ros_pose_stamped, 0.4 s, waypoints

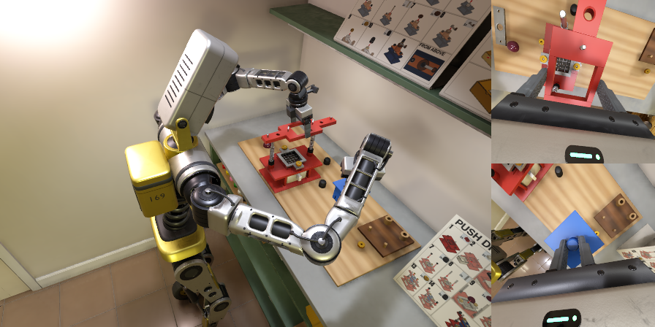R 507 -263 306, 15 27 -95, 86 -50 -1, 21. L 523 74 300, 21 1 -98, 1 -100 0, 92. Base. Camera -76 -742 987, 30 68 -66, 91 -41 0
right_pose: {position: {x: 0.5070, y: -0.2632, z: 0.3058}, orientation: {x: -0.857, y: -0.491, z: -0.136, w: 0.081}}
right_gripper: {position: 0.0211}
left_pose: {position: {x: 0.5232, y: 0.0736, z: 0.2999}, orientation: {x: -0.995, y: -0.005, z: -0.105, w: 0.002}}
left_gripper: {position: 0.0917}
base: {forward: 0.0000, left: 0.0000, turn_left: 0.000}

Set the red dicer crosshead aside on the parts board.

right_pose: {position: {x: 0.4984, y: -0.3207, z: 0.3148}, orientation: {x: -0.856, y: -0.491, z: -0.136, w: 0.081}}
right_gripper: {position: 0.0114}
left_pose: {position: {x: 0.5159, y: -0.0024, z: 0.2826}, orientation: {x: -0.994, y: -0.004, z: -0.106, w: 0.002}}
left_gripper: {position: 0.0817}
